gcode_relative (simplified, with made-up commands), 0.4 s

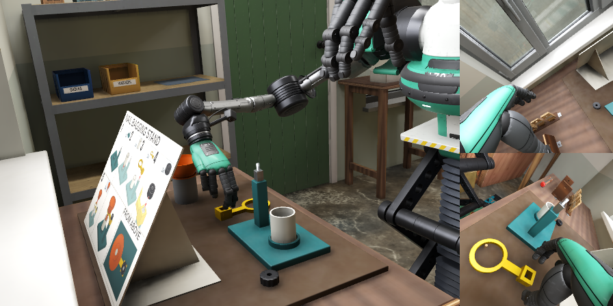R 510 -265 60, 0 0 -100, 0 100 0, 57, tips 15 11 124, 24 82 125, 6 82 125, -10 41 66, -21 39 60. L 491 160 383, 0 0 -100, -100 0 0, 96, tips 15 12 123, 21 -106 124, 4 -106 125, -13 -107 122, -28 -104 102. Camera 899 564 445, -43 -85 -29, -88 47 -8

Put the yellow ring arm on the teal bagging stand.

T1 G91 G1 X0.3 Y-1.3 Z-3.7 A-0.1 B0.1 C0.2 S55.4
T1 M100 (thumb) -0.1 2.2 0.0
T1 M100 (index) 0.0 -1.6 0.0
T1 M100 (middle) 0.0 -1.5 0.0
